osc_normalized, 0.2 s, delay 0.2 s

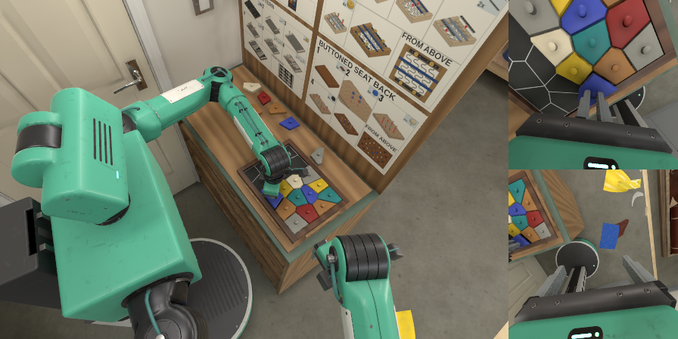R 403 -288 297, 0 0 -100, 0 -100 0, 110. L 446 53 73, 0 0 -100, -62 -79 0, 13. Base. Camera 215 -320 965, 21 47 -86, 90 -44 -2

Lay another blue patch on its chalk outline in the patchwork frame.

[0.000, 0.000, 0.000, 0.000, 0.000, 0.000, -1.00, -0.007, 0.001, -0.046, 0.009, -0.008, -0.002, 0.52, 0.000, 0.000, 0.000]
